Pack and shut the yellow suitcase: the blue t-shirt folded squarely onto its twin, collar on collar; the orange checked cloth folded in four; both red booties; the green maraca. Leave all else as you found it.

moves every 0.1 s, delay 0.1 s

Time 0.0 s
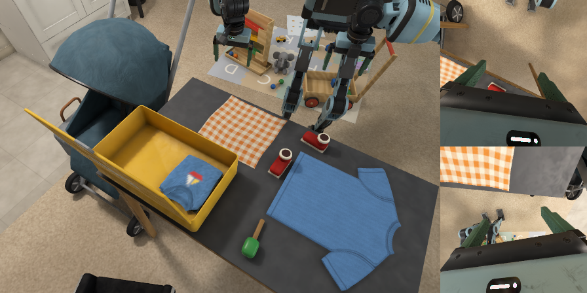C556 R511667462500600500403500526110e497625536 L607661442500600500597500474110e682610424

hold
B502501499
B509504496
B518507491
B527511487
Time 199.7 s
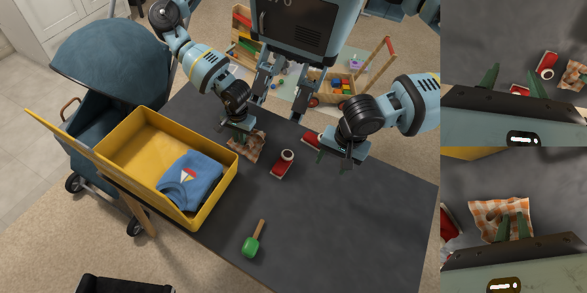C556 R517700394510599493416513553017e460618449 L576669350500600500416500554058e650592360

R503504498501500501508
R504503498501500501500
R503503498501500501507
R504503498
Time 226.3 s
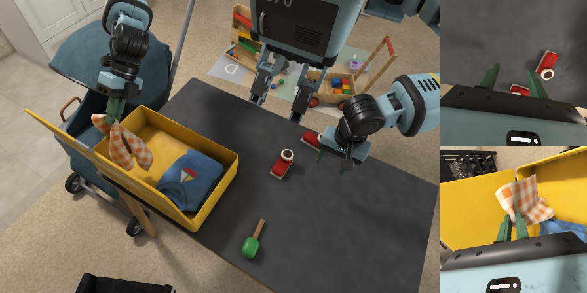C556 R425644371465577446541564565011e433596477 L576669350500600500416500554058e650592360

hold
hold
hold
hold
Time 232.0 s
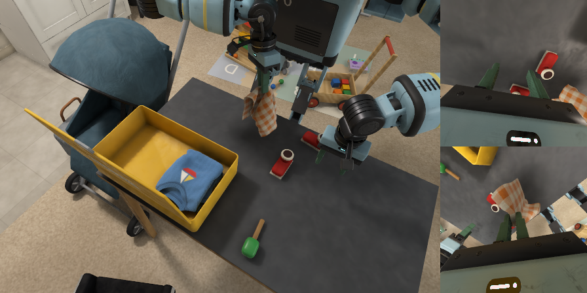C556 R532647403510597477470525592011e455595444 L576669350500600500416500554058e650592360

hold
hold
hold
hold
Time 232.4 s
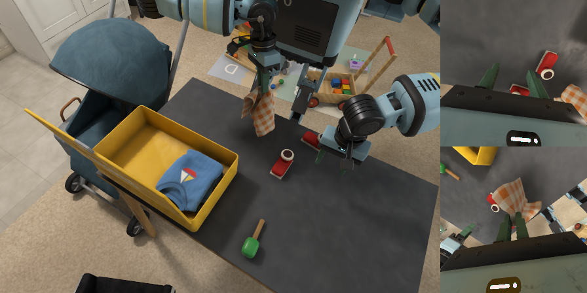C556 R532647403510597477470525592011e454595444 L576669350500600500416500554058e650592360

hold
hold
hold
hold
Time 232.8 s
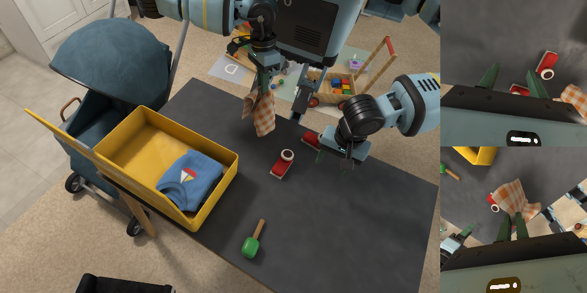C556 R532647403510597477470525592011e454595444 L576669350500600500416500554058e650592360

hold
hold
hold
hold
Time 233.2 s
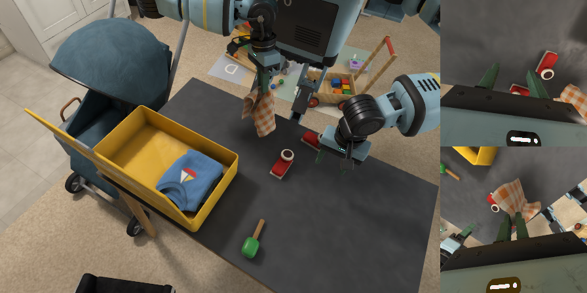C556 R532647403510597477470525592011e454595444 L576669350500600500416500554058e650592360

hold
hold
hold
hold
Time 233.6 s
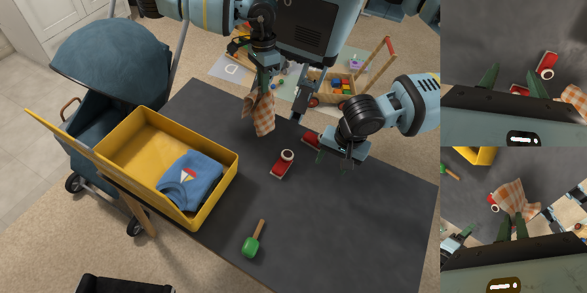C556 R532647403510597477470525592011e454595444 L576669350500600500416500554058e650592360

hold
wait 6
R498505500501501500500
R497510500
R496512501501502499500
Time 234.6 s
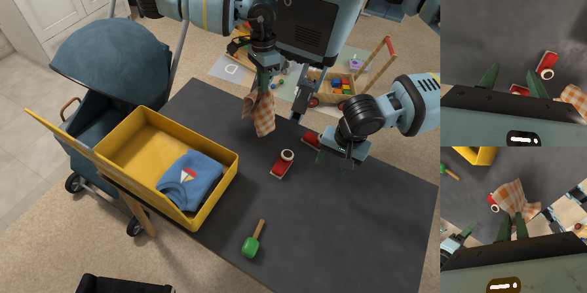C556 R532648403510597477471525592011e454596444 L576669350500600500416500554058e650592360

R495512501501503499500
R493514501501503499500e495505506
R493515501501503499500
R492515502502503498500
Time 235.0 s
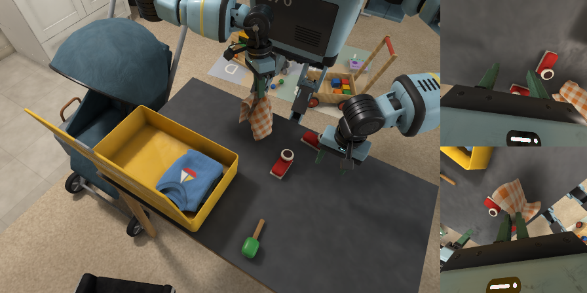C556 R529653404510597479474523594011e453599446 L576669350500600500416500554058e650592360

R491515503502503498500
R489516503502503498500
R488516502502504499500
R487517503502504499500
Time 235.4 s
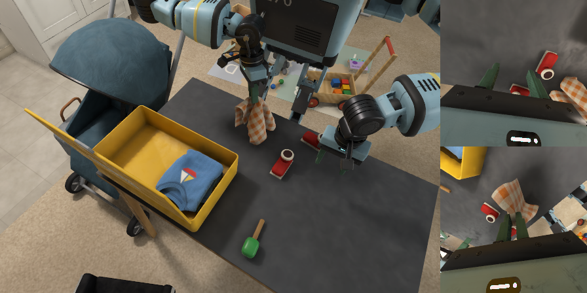C556 R525660405512597481479521595011e450603450 L576669350500600500416500554058e650592360

R486517504501504498500
R485516504501504498500
R484516504502504499500e491504513
R483516505502505499500e491503514
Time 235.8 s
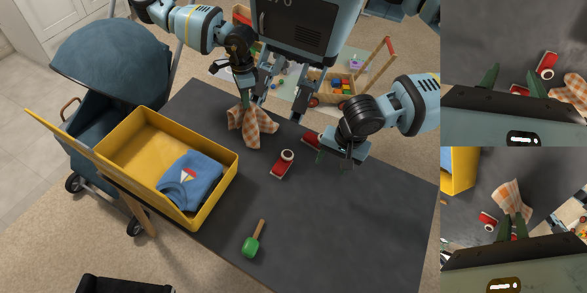C556 R519667406513597482486520597011e447607456 L576669350500600500416500554058e650592360

R481516505501506499500
R478516506501507499500
R477515507501507499500
R476514508501506499500
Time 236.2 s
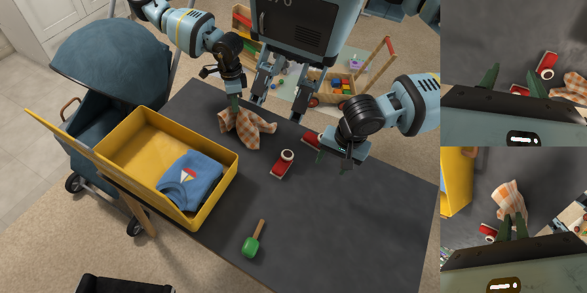C556 R511675409513598483495518598011e443609463 L576669350500600500416500554058e650592360

R475513508501506499500
R475511508501506499500
R476510508500506499500e490497520
R477508508500505499500
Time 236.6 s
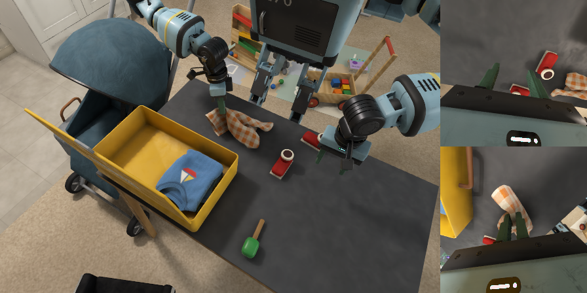C556 R500680412513598484504516599011e438610473 L576669350500600500416500554058e650592360

R479507507501504499500
R480506508501503499500
R481506508500503500500
R482505508500503500500
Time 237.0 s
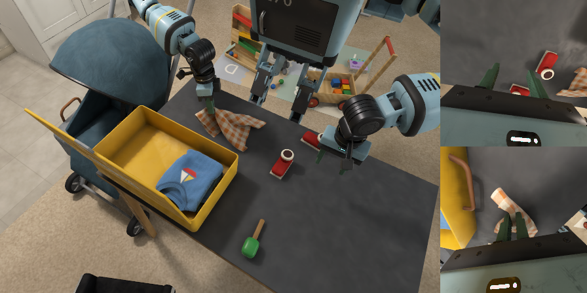C556 R491683416514598483511515598011e435609481 L576669350500600500416500554058e650592360

R483504508501503500500
R484503507501503499500
R485503506
R486503506500502500500
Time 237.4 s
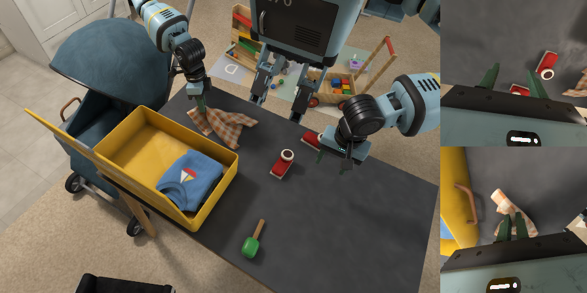C556 R483685419514598483515515598011e433608488 L576669350500600500416500554058e650592360

R488502506500502500500
R489501506500502500500
R490501505e497494507
R494501503
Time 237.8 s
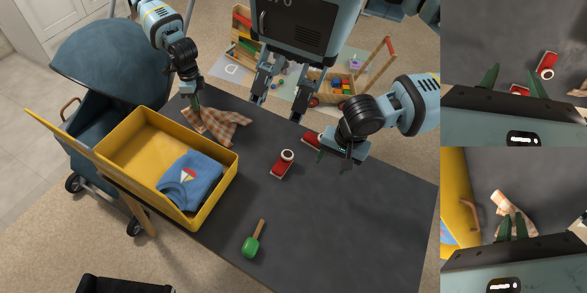C556 R478686422513598483518515597011e432607493 L576669350500600500416500554058e650592360

hold
R500500500
hold
L499500501500501500500
R500500500500501499500 L493500506500504500500
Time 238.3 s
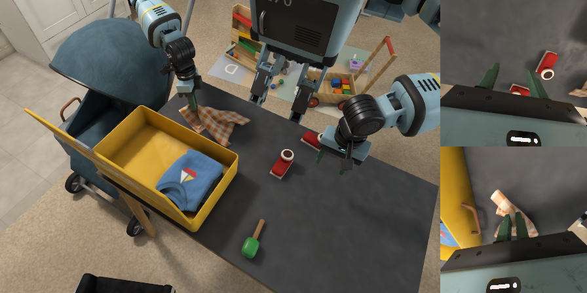C556 R476686423513598483518514597011e431606494 L576669350500600500416500554058e650592360

L485500511500507501497
R499500500500501499500 L480500515500509501500
R499500500500501499500 L478500517501511501500
R500501500500501498500 L476500519501513502500
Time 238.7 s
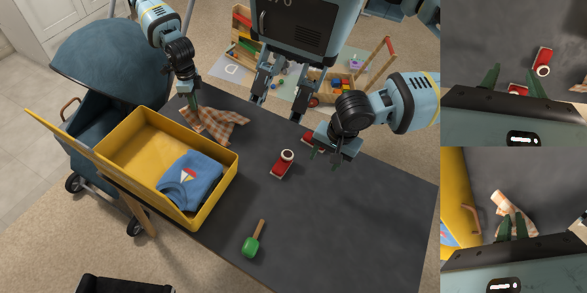C556 R476686423514597483520514597011e431606494 L571669354499600500421499561055e646593359

R500501500500501498500 L474500520500513502497
R499500501500501498500 L472500522500514502500
R499500500500502498500 L471500524500515502497e472501493
L470500525500516502500
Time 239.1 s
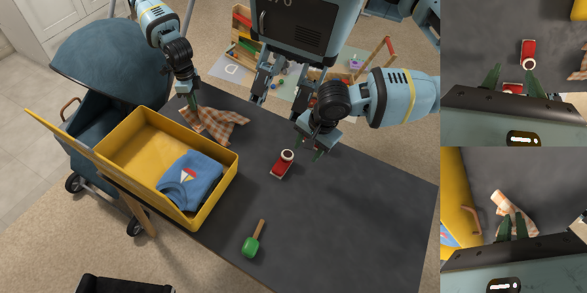C556 R476687423517597483522514597011e431606495 L560669363497600501435497576052e636595356

R500500500500501498500 L470499525500517502500
R500500500499502498500 L470500526501518502500
R500501501499502498500 L469500527501518502496
R500501501500501498500 L469500527500518502500
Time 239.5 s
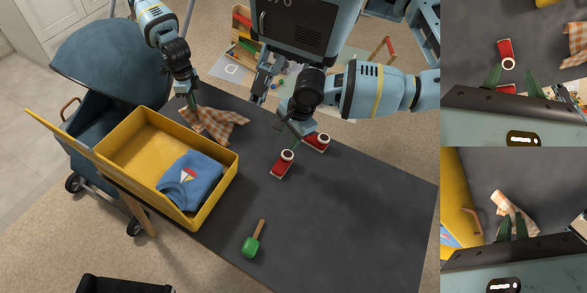C556 R476687423519596482525513596011e431606496 L547669374494600503457495590049e623596354

R500500500500501498500 L470500527500518502497
R500500500500502498500 L471502526500518503500e468502502
R500501500500502498500 L472504526500517504496
R500501500500502498500 L474508525500517504500
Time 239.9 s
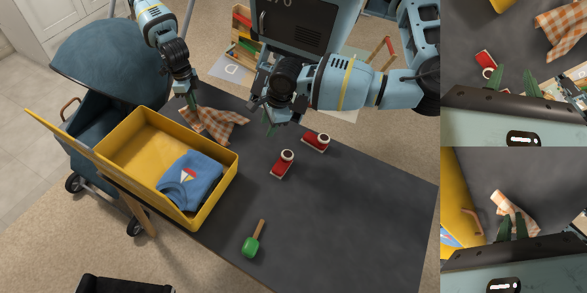C556 R476687423521596481527513595011e431606497 L534670386492600505483494598042e608598355

R499501501500501498500 L475512525500517504500
R499500500500501498500 L477513523500515505500
R500500500499502498500 L478515522500514504495
R500500500499502498500 L480516520499514504500
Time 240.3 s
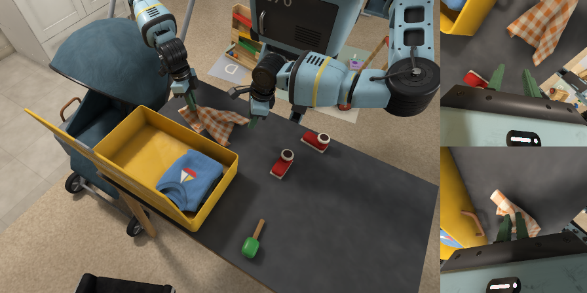C556 R476687423524595480529512595011e431607498 L524674397487599507508494599038e597602358

R500500500500501498500 L482516520499513504500
R500500500 L485515518500512503500
R500500500500501499500 L486514516500511503497e484506508
L487513513500509503500
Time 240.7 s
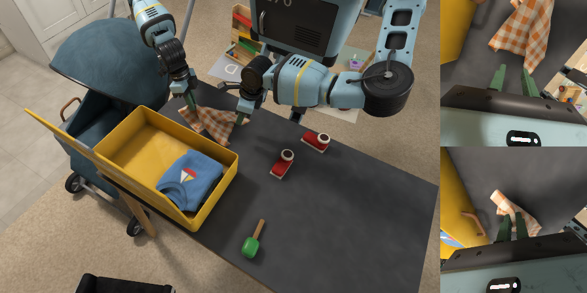C556 R476687423526594479532512594011e431607499 L516681406484598510528495596033e588607362

R500500500500501499500 L490510511500508502500
L495506507500505501500
hold
L500500500
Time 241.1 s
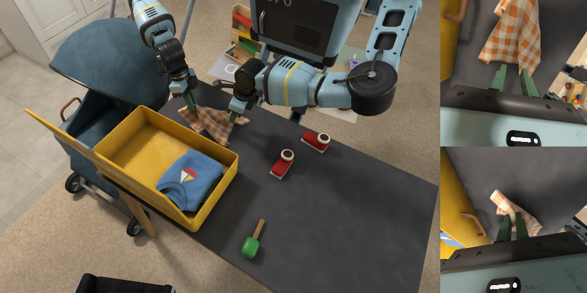C556 R476687423527594479533512594011e431607499 L512685411483598511539496592030e584609364

hold
L499501499500500500497
L497504498500500499500
L495507498501500497500
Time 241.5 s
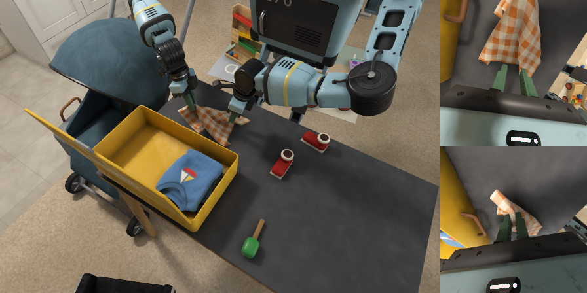C556 R476687423527594479533512594011e431607499 L511686410482598511539496592027e584609365

L493509497501500496500
L492511496501500495494
L492512496501500495500
L493512497501500495497
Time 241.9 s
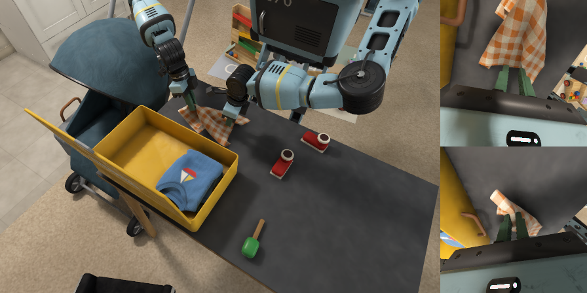C556 R476687423527594479533512594011e431607499 L508690409489599513539492592021e580611367

L495513497501500495500
L497513498502501495500
L499512499
L500511500500500499500
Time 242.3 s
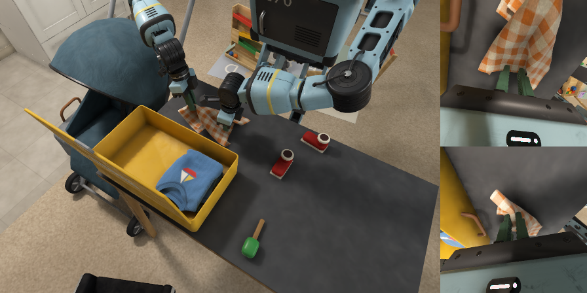C556 R476687423527594479533512594011e431607499 L506696408497599515539487591018e575614371

L501511500
L500509500
L499507500
L500506500
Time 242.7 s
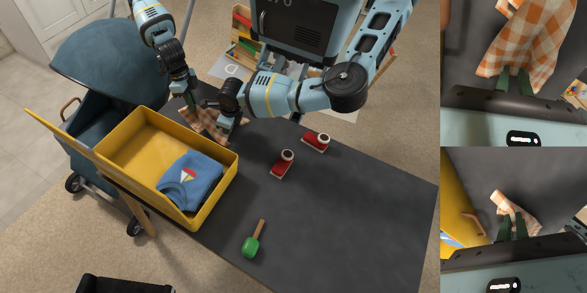C556 R476687423527594479533512594011e431607499 L506700408497599515538487591018e574616373

L500504500501500500500
hold
R500501500 L501502502
L502502503499500500506
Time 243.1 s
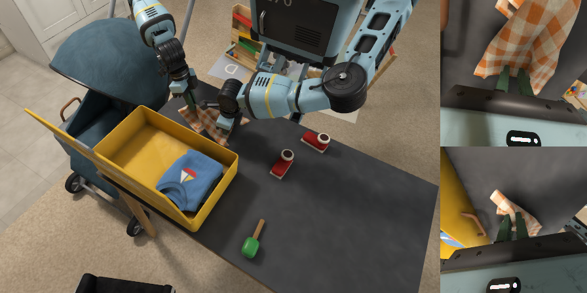C556 R476687423527594479533512594011e431607499 L506701408497599516538487591018e574617373

L502502504498500501500
L502502504497500501508
L502502504
L501502503499500500506
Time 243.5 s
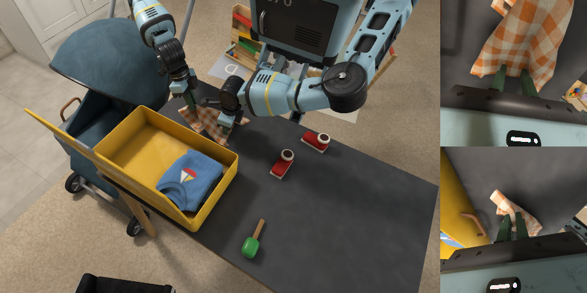C556 R476688423527594479533512594011e431607499 L507701410496599512539491592030e574617373

L502502504499500501500
L502502503499500501506
L502502504
L502502503499500500506
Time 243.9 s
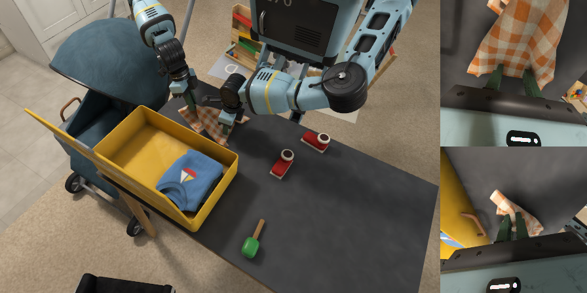C556 R476687423527594479533512594011e431607499 L507701411494599510539493592042e574617373

hold
hold
hold
L500502500499500500500
L500503500497500501500
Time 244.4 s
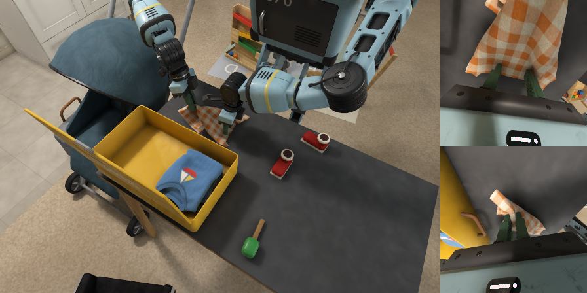C556 R476687423527594479533512594011e431607499 L507701411494599509539494592048e574617373

L501503500496500502500
L501503500497500502500
hold
hold
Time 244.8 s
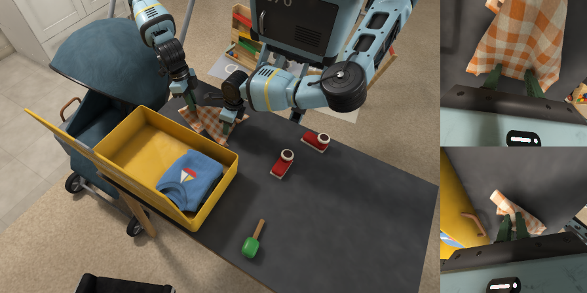C556 R476687423527594479533512594011e431607499 L507701412492600504539500592048e574616373

L500503500500499499494
hold
L501503500499500500500
hold
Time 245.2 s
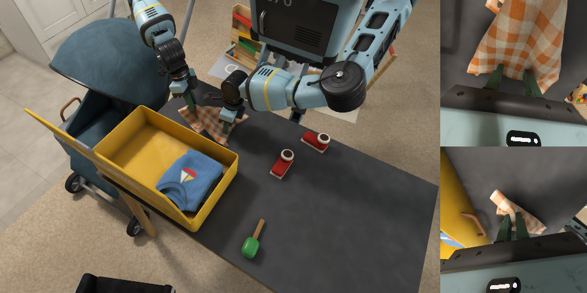C556 R476687423527594479533512594011e431607499 L507701412492600504538500592042e573616374

L501503499500500500497
hold
hold
L500503499500500500495
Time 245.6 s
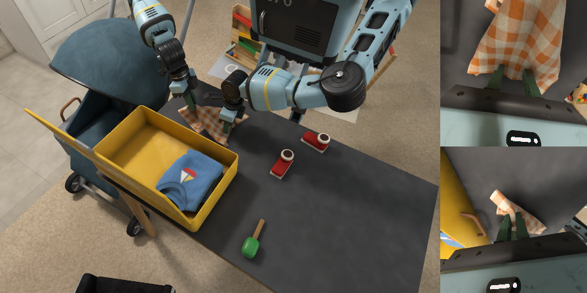C556 R476687423527594479533512594011e431607499 L507701412492600504539500592039e573616374

hold
hold
L501503499499500500497
hold
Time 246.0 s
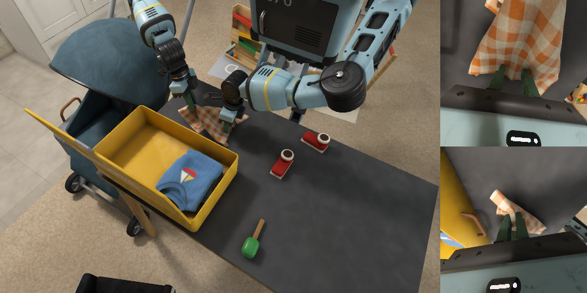C556 R476687423527594479533512594011e431607499 L507701412492600504539499592034e573616374

hold
hold
L501503499500500500495
hold
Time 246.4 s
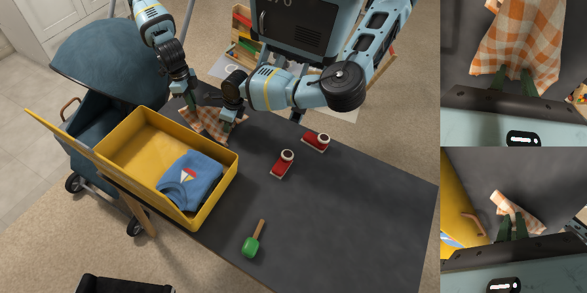C556 R476687423527594479533512594011e431607499 L507701412492600503539500592027e573616374

hold
hold
L501503499500500500496
hold
hold
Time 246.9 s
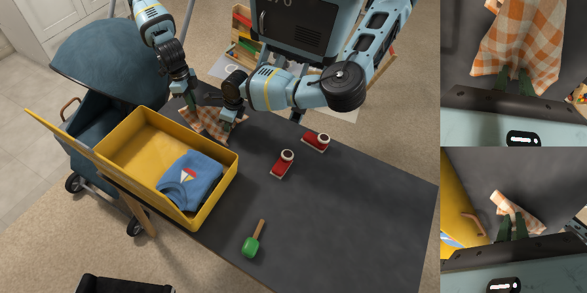C556 R476687423527594479533512594011e431607499 L507701412492600504539500592023e573616374

hold
L501503499500499500495
hold
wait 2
L500503499499500500496
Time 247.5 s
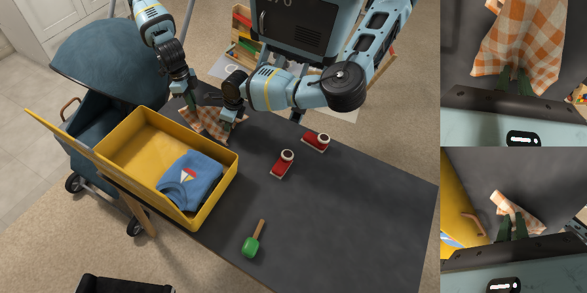C556 R476687423527594479533512594011e431607499 L507701412492600504538499592018e573617374

hold
L501503499500500500500
hold
L501503499500500500497
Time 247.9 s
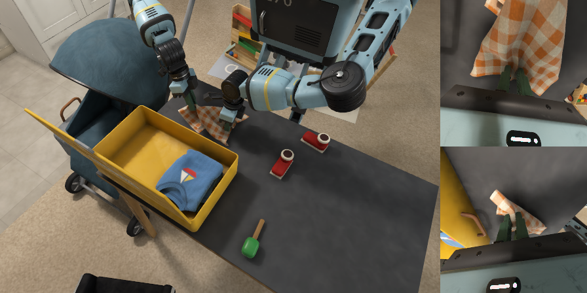C556 R476687423527594479533512594011e431607499 L507701412492600504539500592015e573616374

hold
hold
hold
L501503499500500500494
L501503499500500500494
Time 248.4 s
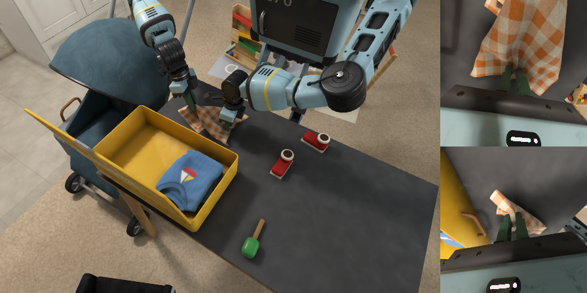C556 R476687423527594479533512594011e431607499 L507701412492600504539500592006e573616374

hold
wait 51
L501501499
L501498499
L501495499
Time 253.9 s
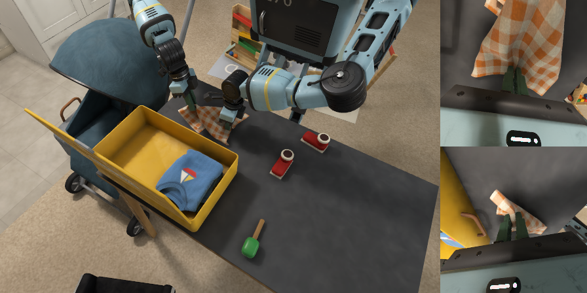C556 R476688423527594479533512594011e431607499 L508701412492600504539500592004e574616373

L500492499500500500495
L501490499
L502488499
L502490499
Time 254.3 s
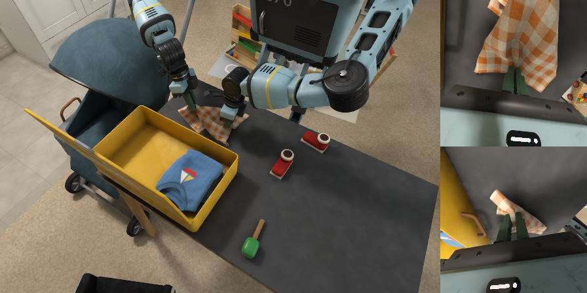C556 R476687423527594479533512594011e431607499 L508697411492600504539500592002e574615372

L501495499
hold
hold
R501499500 L501497498500500501500
R501497499499501500500 L503494497500501502500
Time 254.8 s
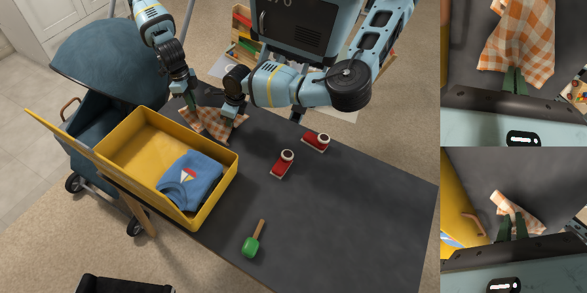C556 R476687423527594479533512594011e431607499 L508695411492600504539500592002e575613371

R501496499 L504492496500501503500
R502496499 L504492495500501503500e508492492
R502495498499501500500 L504491494501502504500
R502495497 L504490494501502504500
